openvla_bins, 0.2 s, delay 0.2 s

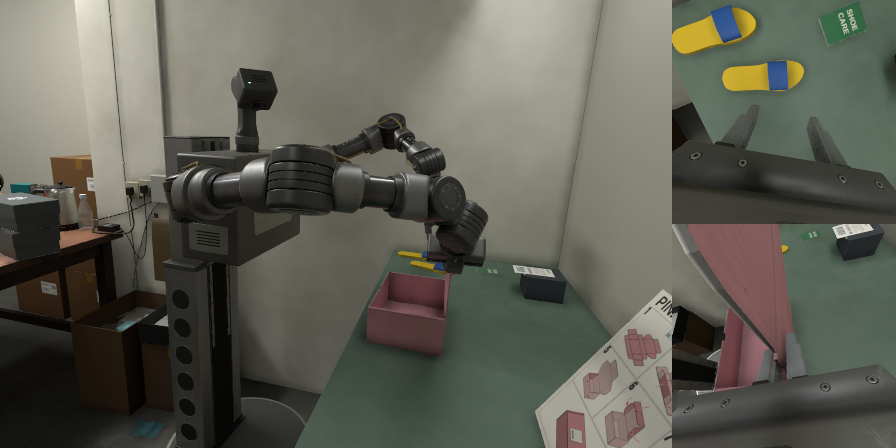R 259 94 895, 16 43 89, 97 9 -22, 8. L 353 54 1373, 20 86 47, 63 25 -73, 64. Base. Camera 493, 3 -97 -23

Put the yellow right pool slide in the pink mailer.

128 128 128 128 128 128 13 134 151 142 130 119 122 148 128 128 128
